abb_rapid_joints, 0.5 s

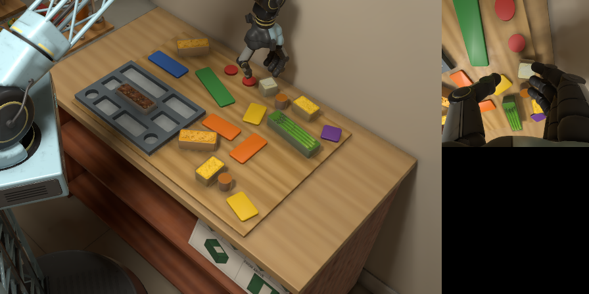R joints -35 62 -15 73 18 48 7, 790 362 120, -1 -1 -100, 99 15 -1, 59, tips 0 -42 176, 30 40 178, 0 40 178, -30 40 178. Torso joints 642. Base. Camera 280 -861 1243, 20 63 -75, 96 -28 2
MoveAbsJ [-35.1,61.9,-15.2,73.4,18.1,47.6,6.6], vmax, fine, tool0;
g_MoveTo 58.5;
Set_thumb [0.0,-42.1,175.7];
Set_index [30.3,39.6,178.0];
Set_middle [0.0,39.8,178.0];
Set_ring [-30.3,39.8,178.0];
Set_torso [641.8];
Set_base [0.0,0.0,0.0];

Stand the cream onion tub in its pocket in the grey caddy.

MoveAbsJ [-33.0,66.1,-15.1,66.5,18.3,49.6,7.2], vmax, fine, tool0;
g_MoveTo 59.0;
Set_index [30.3,39.9,178.0];
Set_middle [0.0,39.2,178.1];
Set_ring [-30.3,39.2,178.0];
Set_base [0.1,0.0,0.0];
